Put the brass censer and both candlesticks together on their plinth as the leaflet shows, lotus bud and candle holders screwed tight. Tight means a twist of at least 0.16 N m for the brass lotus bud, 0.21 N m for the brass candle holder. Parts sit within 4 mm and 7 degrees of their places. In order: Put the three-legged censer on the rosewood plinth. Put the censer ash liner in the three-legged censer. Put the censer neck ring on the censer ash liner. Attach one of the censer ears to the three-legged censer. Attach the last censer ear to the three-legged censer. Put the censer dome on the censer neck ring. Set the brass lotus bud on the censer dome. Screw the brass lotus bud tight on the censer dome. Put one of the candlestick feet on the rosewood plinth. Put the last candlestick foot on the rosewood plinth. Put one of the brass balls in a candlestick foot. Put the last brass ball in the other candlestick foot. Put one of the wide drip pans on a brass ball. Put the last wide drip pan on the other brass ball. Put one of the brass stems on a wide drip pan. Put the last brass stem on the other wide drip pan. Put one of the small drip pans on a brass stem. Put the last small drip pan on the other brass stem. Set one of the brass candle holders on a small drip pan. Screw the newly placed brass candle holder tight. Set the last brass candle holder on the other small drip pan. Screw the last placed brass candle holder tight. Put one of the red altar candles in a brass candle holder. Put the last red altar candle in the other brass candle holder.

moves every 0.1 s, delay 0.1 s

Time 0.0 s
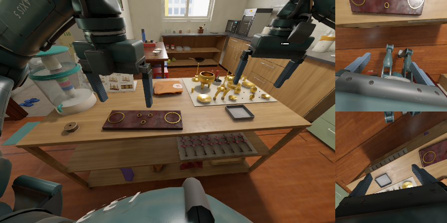C541 R569542332500600500402500518110e610521278 L475542306501600500598499481110e408521310 E511541

hold
R500497500 L500497500
R500490500e500491500 L500490500e500491500
R500483500e500483500 L500483500e500483500
R500482500e501481500 L500482500e499481500
R500487500e501485500 L500487500e499485500
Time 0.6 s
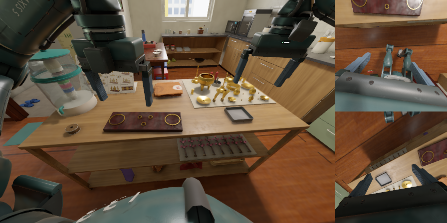C541 R569541332500600500402500518110e610522278 L476541306501600500598499481110e408522310 E511541

R500494500 L500494500
hold
hold
hold
hold
hold
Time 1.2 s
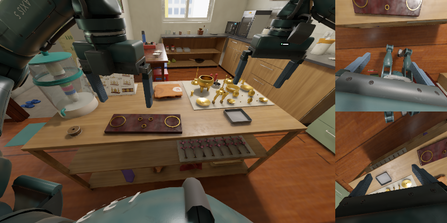C541 R569542332500600500402500518110e610521278 L475542306501600500598499481110e408522310 E511541

B500498502
B500496507
B501493512
B501490516
B501487520
B502484525
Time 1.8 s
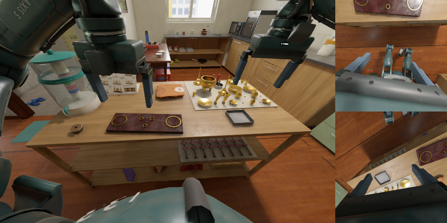C541 R569542332500600500402500518110e610521278 L475542306501600500598499481110e408522310 E511541

B502481530
B502479533
B503476537
B503474541
B503472545
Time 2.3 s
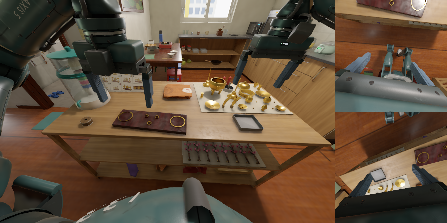C541 R569542332500600500402500518110e610521278 L475542306501600500598499481110e408522310 E511541

B504470548
B504468551
B504467552
B504466554
B505464557
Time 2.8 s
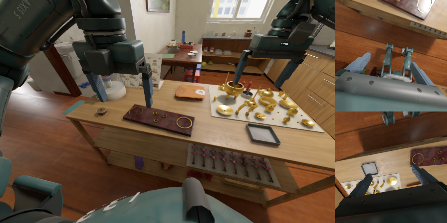C541 R569542332500600500402500518110e611521280 L475542306501600500598499481110e408522308 E511541

B505463558
B505462559
B505462560
B505462561
B505462561
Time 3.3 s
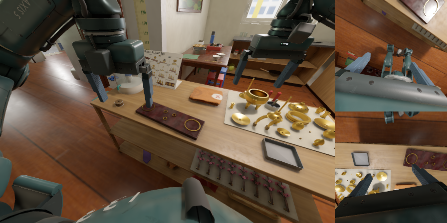C541 R569542332500600500402500518110e610521278 L475542306501600500598499481110e408522310 E511541

B505462561
B505463559
B505463558
B505464557
B505465556
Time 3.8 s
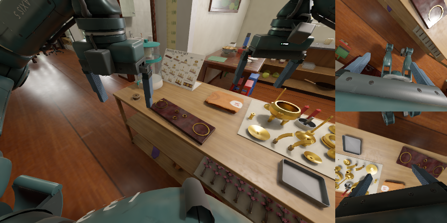C541 R569542332500600500402500518110e610521278 L475542306501600500598499481110e408522310 E511541

B504467553
B504468550
B503470548
B503471545
B503473542
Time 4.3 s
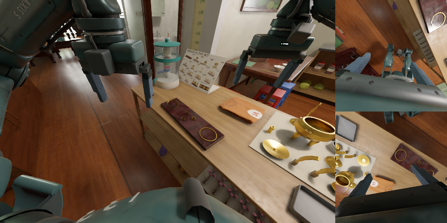C541 R569542332500600500402500518110e610521278 L475542306501600500598499481110e408522310 E511541

B503476538
B503479534
B502481530
B501484526
B501486522
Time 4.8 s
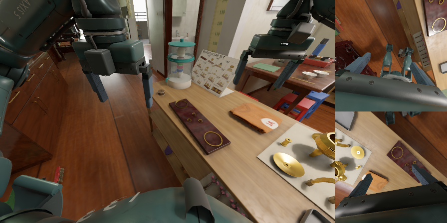C541 R569542332500600500402500518110e610521278 L475542306501600500598499481110e408522310 E511541

B501489517
B501492513
B501495508
hold
hold
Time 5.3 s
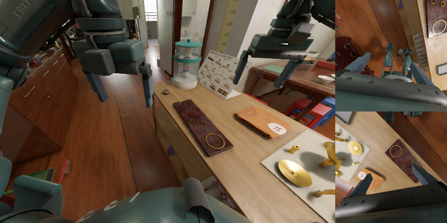C541 R569542332500600500402500518110e610521278 L475542306501600500598499481110e408522310 E511541

hold
E499500
E485498
E457496
E423492
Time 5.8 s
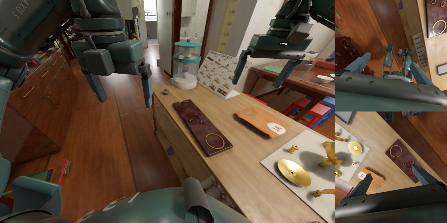C541 R568542333500600500401500517110e609521280 L474542306501600500598499483110e407522308 E510541

E394490
E377488
E375488
E390489
E420492
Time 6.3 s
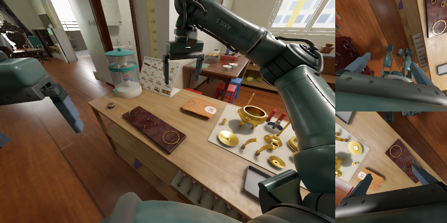C538 R504543352500600500407500463110e568522328 L439543281500600501593499536110e379523248 E479538

hold
hold
hold
hold
hold
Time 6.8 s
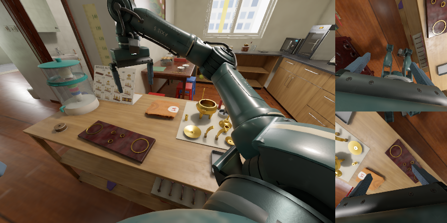C536 R471544348500600500420500439110e538523342 L427544261500600501580499560110e379523214 E463536

hold
hold
R505502503499504500460
R513506507499509499460e515495499
R524511513497516498460e526491498
R533513519496523498466e534491496
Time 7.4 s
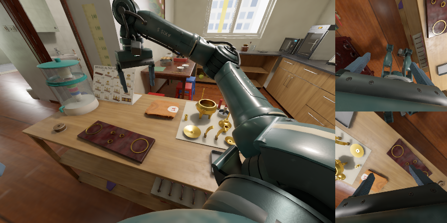C536 R474546350501600499415500447092e541522342 L427544261500600501580499560110e379523213 E463536

R539517523495527498500e538493494
R542519524494529499500e538498494
R542519524494530499500
R542519524494530499500
R542519524494530500500
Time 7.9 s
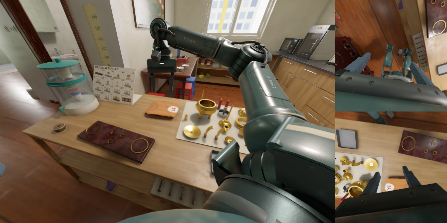C536 R496556363500599488400500499062e560521340 L427544261500600501580499560110e379523213 E463536

R542519525494530501500
R541518525494530502500
R540519525494530502500
R540519526495530503500
R540519526496530503500
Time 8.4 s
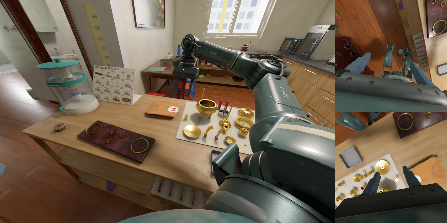C536 R519566378486597479416500555062e576530337 L427544261500600501580499560110e379523213 E463536

R540519526496530504500
R540519527497530504500
R540518527498530505500
R540518528498530505500
R540518528498530505500
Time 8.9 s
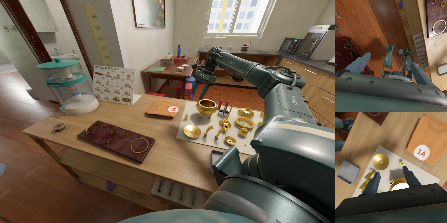C536 R541577393467593486461500592062e586536332 L427544261500600501580499560110e379523213 E463536

R540518528499530505500
R539517527500528505500
R535515525501525505500
R525511518501518504500
R515507511501511502500
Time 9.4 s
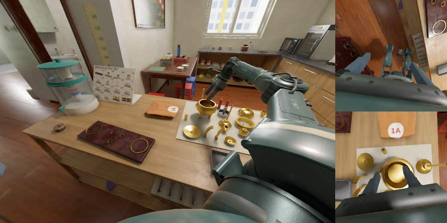C536 R561586408454589504512501599062e589540330 L427544261500600501580499560110e379523213 E463536

R506503505501505500500
hold
R500500500
R500500500500500500500
R500501500
R498505500
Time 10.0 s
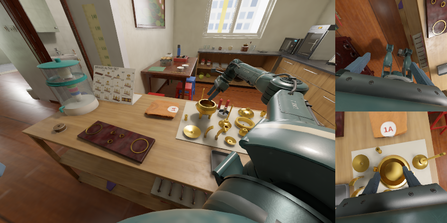C536 R564587410454588508519500598062e590541330 L427544261500600501580499560110e379523213 E463536

R497511501
R497518501500499501500
R498523501
R499522500
R500519500500500500525
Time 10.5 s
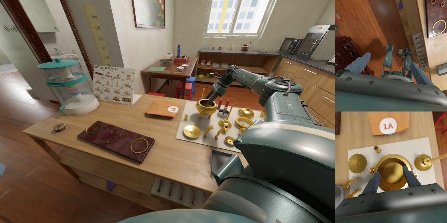C536 R563596410453588508518501598062e589543331 L427544261500600501580499560110e379523213 E463536

R501514500
R500510500
R500506500
hold
hold
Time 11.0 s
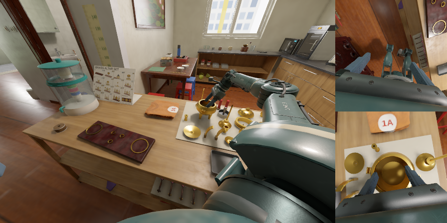C536 R563601411452587508518501598075e588545331 L427544261500600501580499560110e379523214 E463536

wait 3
R500500500
R499492500500501499500
R497481499500503499500e507490495 Le500500500
R493469497500505500500
R482461493501509501500
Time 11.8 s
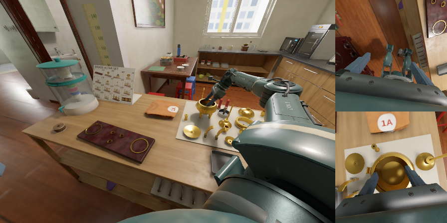C536 R562598410454588508520501598074e589543329 L427544261500600500580500560110e379523213 E463536

R472462490501513501500
R460475485500514501500
R450489481500515501500
R445498478500514501500
R446498478500514501500
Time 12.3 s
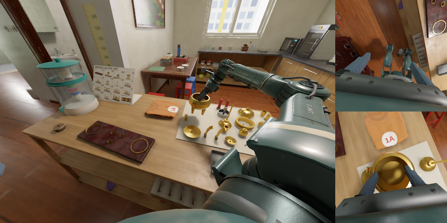C536 R545585403458589520543500590075e597541323 L427544261500600501580499560110e379523213 E463536

R447499477500514501500
R447498478500514501500
R446499478499514501500
R447499478499514501500e479492517
R447499477500514501500e473490520
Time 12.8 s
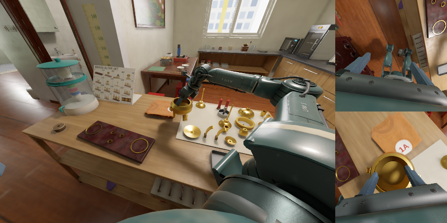C536 R515586391465588531566500575074e593541326 L427544261500600501580499560110e379523213 E463536

R447498478500514501500e466488522
R448499477499514500500
R448499478500514500500
R448499478500514501500
R449498478500514501500
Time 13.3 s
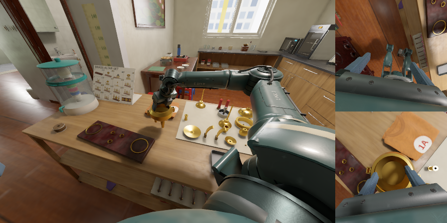C536 R486588379475588539584500554074e573535339 L427544261500600501580499560110e379523213 E463536

R449499478500514500500
R448499477501514500500e438491507
R448499477501514501500
R448498477500514501500
R448499478500514500500
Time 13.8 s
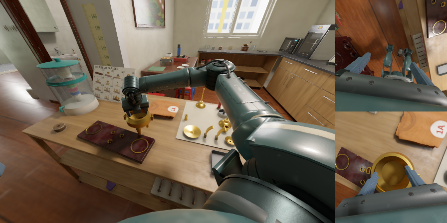C536 R457590366487588545596500528074e539532344 L427544261500600501580499560110e379523213 E463536

R447499477501514500500
R450499478501513501500
R455498480501512501500
R468497486501508500500
R480498490500505500500
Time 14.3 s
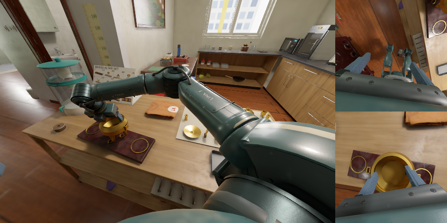C536 R429591354499588547600500502075e505534334 L427544261500600501580499560110e379523213 E463536

R492497497
R499496499
hold
hold
hold
